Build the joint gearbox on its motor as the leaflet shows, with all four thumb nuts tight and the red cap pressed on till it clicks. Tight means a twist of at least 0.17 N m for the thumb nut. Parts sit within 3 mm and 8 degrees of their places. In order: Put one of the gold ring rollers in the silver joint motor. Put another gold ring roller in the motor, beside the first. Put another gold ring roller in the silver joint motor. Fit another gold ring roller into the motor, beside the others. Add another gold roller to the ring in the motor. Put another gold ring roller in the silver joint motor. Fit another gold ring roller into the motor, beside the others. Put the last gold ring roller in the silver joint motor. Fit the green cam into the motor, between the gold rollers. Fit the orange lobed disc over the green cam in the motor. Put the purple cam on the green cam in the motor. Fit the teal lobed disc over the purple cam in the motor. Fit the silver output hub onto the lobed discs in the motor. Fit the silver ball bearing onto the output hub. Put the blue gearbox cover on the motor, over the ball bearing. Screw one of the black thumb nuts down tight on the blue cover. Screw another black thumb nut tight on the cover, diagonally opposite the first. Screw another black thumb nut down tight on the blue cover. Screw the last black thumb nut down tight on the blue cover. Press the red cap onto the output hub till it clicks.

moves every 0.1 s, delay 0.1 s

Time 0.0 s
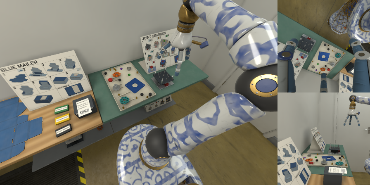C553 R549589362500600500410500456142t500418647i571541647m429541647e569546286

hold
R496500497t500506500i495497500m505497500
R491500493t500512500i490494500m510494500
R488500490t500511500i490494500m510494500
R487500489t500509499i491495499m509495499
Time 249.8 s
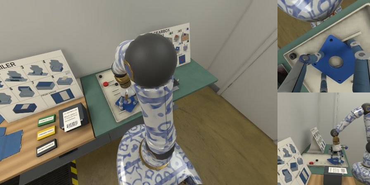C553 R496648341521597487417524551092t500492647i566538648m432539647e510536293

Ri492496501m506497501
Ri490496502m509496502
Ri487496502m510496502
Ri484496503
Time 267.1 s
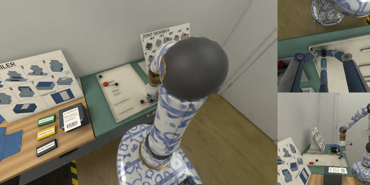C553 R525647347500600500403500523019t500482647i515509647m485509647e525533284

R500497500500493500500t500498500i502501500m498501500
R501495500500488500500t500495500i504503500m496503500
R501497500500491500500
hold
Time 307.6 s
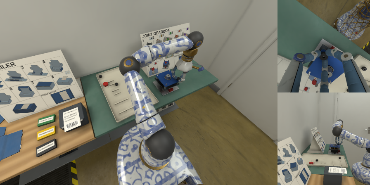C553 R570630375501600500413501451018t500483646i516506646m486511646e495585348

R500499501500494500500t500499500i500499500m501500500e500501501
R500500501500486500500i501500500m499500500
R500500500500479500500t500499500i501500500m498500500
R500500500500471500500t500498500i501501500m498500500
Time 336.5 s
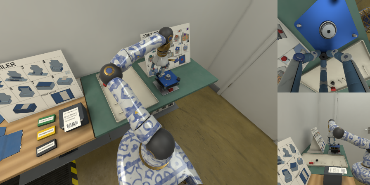C553 R537630386500600501434500425018t500482646i514508646m485508647e475587337

hold
R500500500500497500500t500507497i491496495m508495496
R500500500500493500500t500502499i497498499m503498499
R500499500500486501500t500499500i501500500m499500500
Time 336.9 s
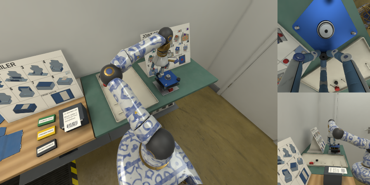C553 R537630386501600501431501427018t500482646i514509646m485508647e475587337

R500499500500477500500t500499500i501500500m499501500
R500500500500463500500t500498500i502501500m499501500e501490495
R500500500500450500500t500498500i502501500m499502500
R500500500500444500500t500497500i503501500m498502500e502484492
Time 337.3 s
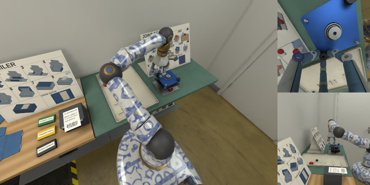C553 R538630386500600501462500407023t500480647i516510647m482508647e476584336

R500499500500443500500t500499500i503501500
R500500500500443500500
R500500499500443500500m499501500e505482491
R500499499500443500500
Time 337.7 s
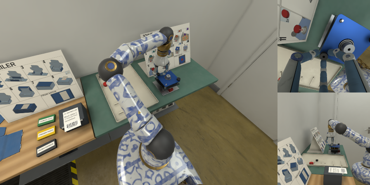C553 R538630386500600500554500416028t500478646i519511647m481510647e478574331

R500499500500443500500t500499500e507482490
R500499500500442500500
R500500500500443500500
R500500500501443500500e511481490
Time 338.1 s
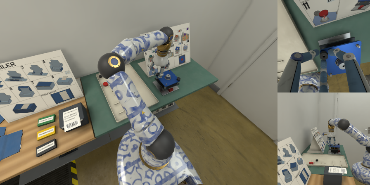C553 R538630386500600500599500488029t500477646i519511647m480511647e483565326

R500499500501443500500
R500499500500443500500
R500499500500443500500e516482491
R500500500500443500500
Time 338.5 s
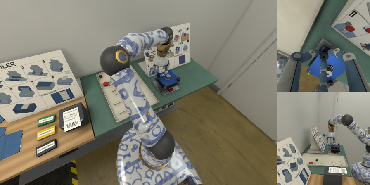C553 R538630386500600500580500559029t500477646i519511647m480511647e487558323

R500500500500443500500
R500499500500442500500e517486492
R500499500500443500500
R500500500500443500500
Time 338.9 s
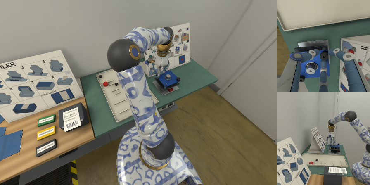C553 R538630386500600500496500600029t500477646i519511647m480511647e497550318

R501499500500443500500e518489494
R500499500500443500500
R499500500500443500500
R500500500500443500500e514493495
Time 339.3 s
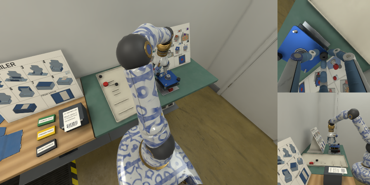C553 R538630386500600500428500569029t500477646i519511647m480511647e503546316

R500500500500443500500
R500500500500443500500
R501499500500443500500
R500499500500443500500e510496496
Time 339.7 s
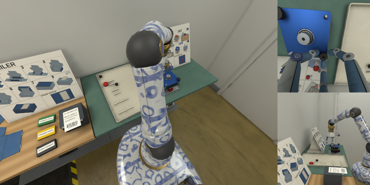C553 R538630386500600500402500479029t500477646i519511647m480511647e511543314

R500500500500446500500
R500500500500457500500
R500500500500472500500
R500500499500486500500
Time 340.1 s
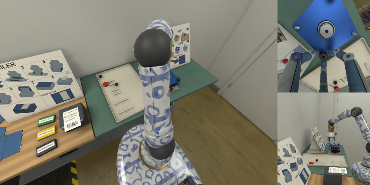C553 R538630386500600500436500423029t500477646i519511647m480511647e514542313

hold
hold
hold
hold
hold
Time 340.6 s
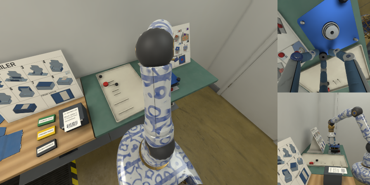C553 R538630386500600500446500416029t500477646i519511647m480511647e515542313

hold
R500499501500503500500t500505500i495497500m506497500
R500499501500507500500
R499500500500513500500t500505500
R500500500500522500500i495497499m502499499
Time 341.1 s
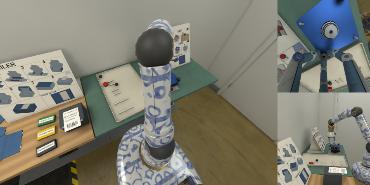C553 R538630386500600500437500422021t500481647i516509647m484509648e514542313

R500500500500537500500t500503498i495498497m505497497e490503501
R500500500500550500500t500506497i491496495m509494495
R500500500500556500500t500509496i488494494m512491493
R500499500500557500500m511492494e486504503
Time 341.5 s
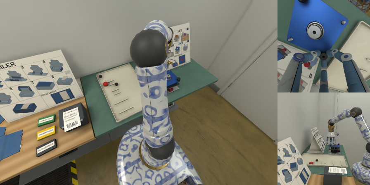C553 R538630386500600500402500480019t500482646i515508646m485509647e510543314

R500499500500557500500
R500500500500557500500i489495494m511492494
R500499500500557500500e483507505
R500499500500557500500
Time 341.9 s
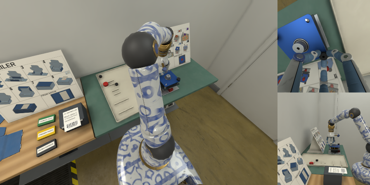C553 R538630386500600501415499553018t500482646i515508646m485509647e506545315

R500500500500557500500
R500499499500557500500e482512507
R500499499500558500500
R500500500500557500500
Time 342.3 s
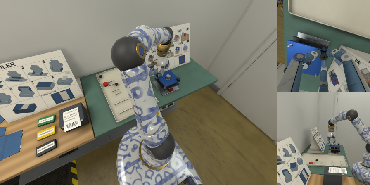C553 R538630386500600501486499599018t500483646i515508646m485509647e498549318

R500500499500557500500e481515510
R500499499500557500500
R500499500500557500500m510491494e482518510
R500499499500557500500
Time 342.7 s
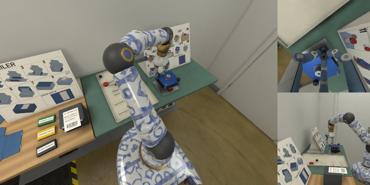C553 R538630386500600501574499567018t500483646i515508646m485509647e488558323

R500500499500557500500e485520510
R500500499500558500500
R500499500500558500500e487520511
R500499500500558500500
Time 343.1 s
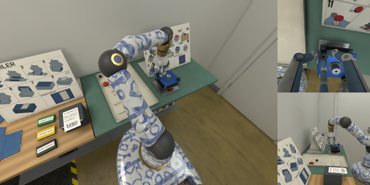C553 R538630386500600500599500487018t500483646i515508646m485509647e481566327

R499500499500557500500e490521510
R499500499500556500500
R500499500500557500500e493520510
R500499500500558500500i488495494m510491494
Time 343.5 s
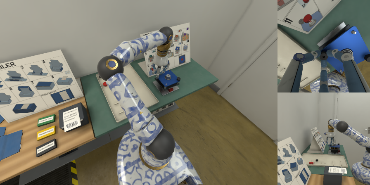C553 R537630386500600500554500416018t500483646i515508646m486509647e478575331

R500500500500558500500e495519509
R500500500501556500500
R499499500500558500500e497519509
R499499500500555500500
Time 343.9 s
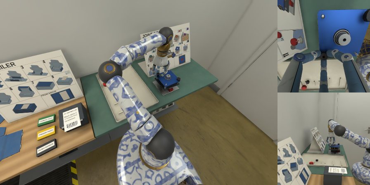C553 R537630386500600501481501402018t500482646i515509646m485508647e476581334

R500500500500542500500
R500499500500529501500e500509505
R500499500500514500500
R500499500500504500500t500507496i490497496m508493495
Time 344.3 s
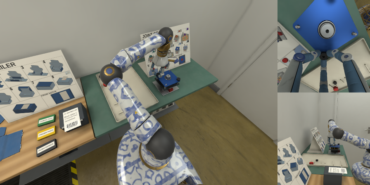C553 R537630386500600501431500428018t500482646i515509646m485508647e475587337

Rt500506497i491497497m507493496
Ri492498497
Rt500505498i494498497m505495497
R500500500500497500500t500502499i498499499m502498499
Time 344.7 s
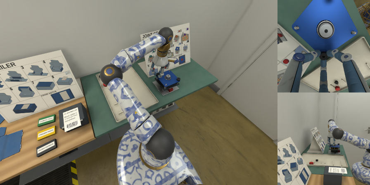C553 R537630386500600501430500428019t500482646i515509647m485508647e475588337

R500500500500493500500t500499500i501500500m500501500
R499499500500486500500t500499500i501501500m499501500
R499499500500478500500t500498500i502501500m499501500
R500500500500463500500t500498500i502501500m498501500e501490495
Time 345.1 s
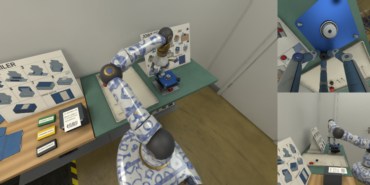C553 R537630386500600501443500418022t500480646i516510647m484509647e475586337

R500500500500450500500t500498500
R500499500500444500500t500499500i502501500m498501500e502484492
R500499500500443500500m498501500
R500500500500443500500
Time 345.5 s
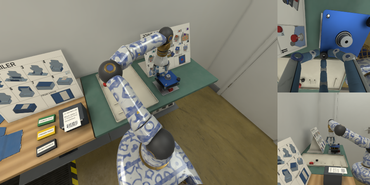C553 R537630386500600500525500403027t500478646i519511647m481510647e477578333

R500500500500443500500i501500500m499501500e505482491
R500500499500442500500t500499500
R500499500501443500500e507482490
R501499500501443500500
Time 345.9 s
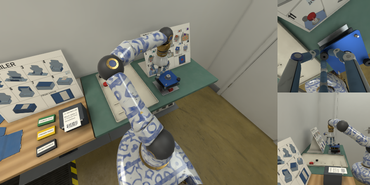C553 R537630386500600500590501456029t500478646i519511647m481511647e480570329

R500500500500443500500
R500500500500443500500e511480490
R500499500500444500500
R500499500500443500500e513482490
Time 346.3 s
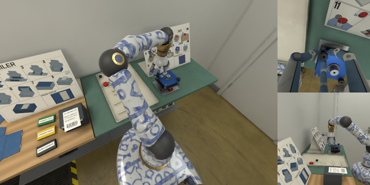C553 R538631386500600500592500540029t500477646i519511647m481511647e485561325

R500499500500443500500
R500500500500444500500
R500499500500443500500e517483490
R500499500500443500500
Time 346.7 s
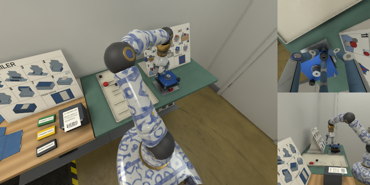C553 R538630386500600500538500592029t500477646i519511647m481511647e491555321

R500500500500443500500e517487492
R500500500500443500500
R500499500500444500500
R500499500500443500500e517490493
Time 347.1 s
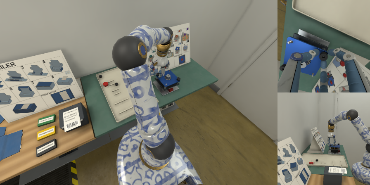C553 R538630386500600500445500584029t500477646i519511647m481511647e501547317

R500500500500443500500
R500500500500444500500
R501499499500443500500e513494495
R500499500500443500500
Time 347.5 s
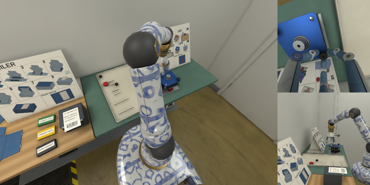C553 R538630386500600500401500512029t500477646i519511647m481511647e508544315

R499500500500443500500
R500500500500442500500
R500500500500446500500e510497498
R500500500500457500500
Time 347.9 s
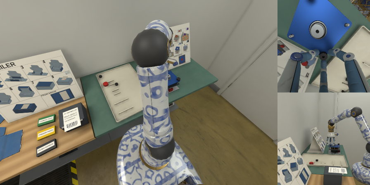C553 R538630386500600500426500433029t500477646i519511647m481511647e513542313

R500499500500472500500
R501499500500486500500
R500500500
hold
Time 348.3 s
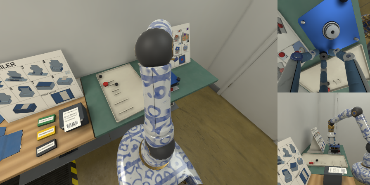C553 R538630386501600500447501415029t500477646i519511647m481511647e515542313

hold
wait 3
R500500500500503500500t500505500i495497500m505497500
R500500500500507500500
R501500500500514500500t500505500i495497500m505497500
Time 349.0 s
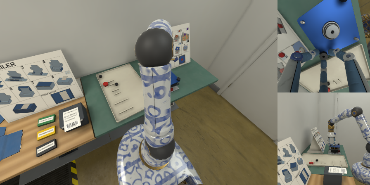C553 R538630386501600500444501417024t500480646i517510647m482510647e514542313

R501500499500522500500t500499500i499500500m506497500
R500500499500536500500t500502499i496498498m505497498e491502501
R500500500500550500500t500506497i492496496m508494495
R500500500500556500500t500510496i489494494m511491493
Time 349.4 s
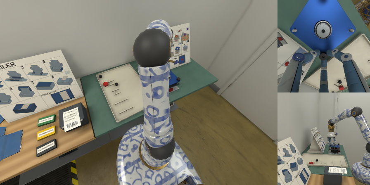C553 R538630386500600500413500450020t500480647i515508647m485510648e511543314

R501499500500557500500e486504503
R501499500500557500500
R500499500500557500500m511491493
R501499500500557500500e483508505
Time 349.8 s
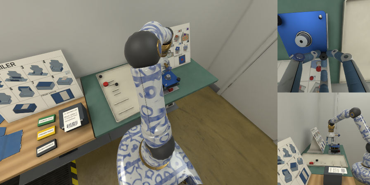C553 R538631386500600501403500523018t500482646i514508646m486509647e507544315

R501500500500557500500
R500499499500557500500
R501499499500557500500e481511507
R500499499500557500500m510490494
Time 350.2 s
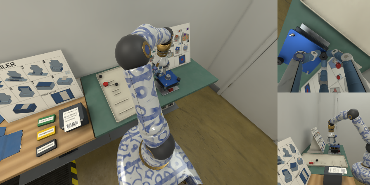C553 R538630386500600501455499589018t500482646i515508646m486510647e500548317

R500499499500557500500
R501499499500557500500e481516510
R500499499500558500500
R500499499500558500500e482519510
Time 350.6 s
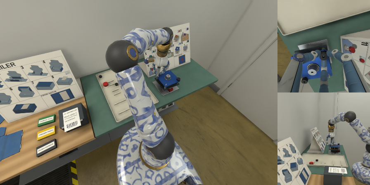C553 R538631386500600501548499587019t500482646i515508646m486509647e489556321

R500499499500557501500m510489493
R500500499500557501500e485520511
R500500499500558500500
R499499499499558500500
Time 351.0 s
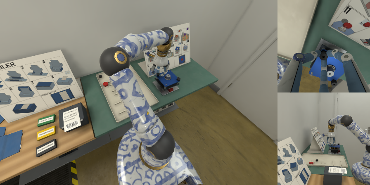C553 R538631386500600501598500519018t500482646i515508646m486509647e483564326

R499499499500557500500e489521511
R500499499500557500500
R499499499500557500500e491521510
R499500500500557500500
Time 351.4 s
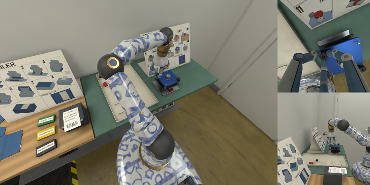C553 R538630386500600501578500438018t500482646i515508646m486509647e478573330

R499500500500558500500e494520510
R500499500500557501500
R500499500500557501500e497518509
R500499500500557500500
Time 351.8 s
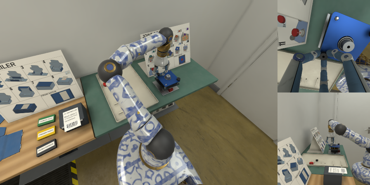C553 R538631386500600501513501401018t500482646i515508646m486509647e476579333

R500500500500554500500e498517508
R500500500500543500500
R500499500500529500500
R500499500500514500500
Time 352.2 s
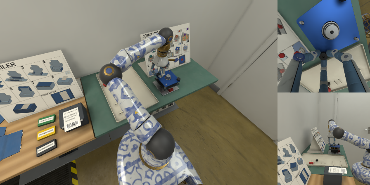C553 R537631386500600501436501423018t500482646i515508646m486508647e475587336

hold
hold
Ri491495496m509490494
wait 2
Rm509491494
R500499500500498500500t500504498i496498498m504495497
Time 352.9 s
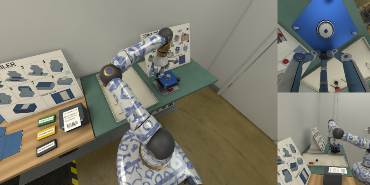C553 R537631386500600501430501428018t500482646i515508646m485508647e475587337

R500499500500494500500t500499500i501500500m500500501
R500499500500486500500m499500500e502497500
R500499501500478500500t500499500i502501500m499501500
R500500500500464500500t500498500i502501500m499501499
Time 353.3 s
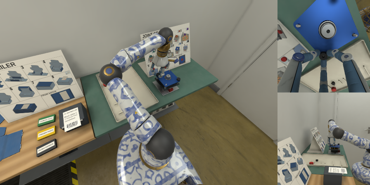C553 R537630386500600501442501418022t500480647i516509647m484509647e475585336

R500500500500452500500t500497500i502501500m498502500e502487495
R500500500500447500500m498501500
R500500500500445500500t500499500i502501500m497501500
R500499499500445500500e504483492
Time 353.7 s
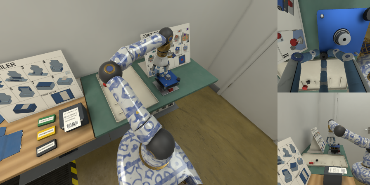C553 R537631386500600501500501400026t500478647i518510647m482510647e476581334

R500499500500445499500
R500500500500444499500m500501500
R500500500500445500500e508482491
R500499500500445500500
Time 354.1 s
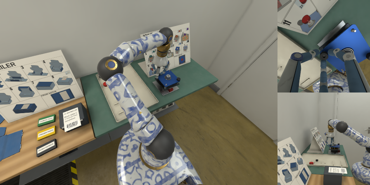C553 R537631386500600500575500433029t500477647i519511647m480511647e479572330

R500499500500445500500e509482491
R500499499500445500500
R500500500500447500500
R500500500500459500500e509487494
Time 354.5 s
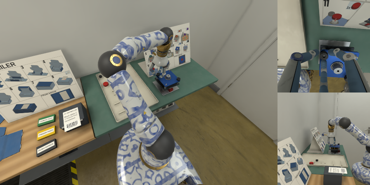C553 R538631386500600500599500512029t500477647i519511647m481511647e483564326

R501499500500472500500
R500500500500486500500
hold
hold
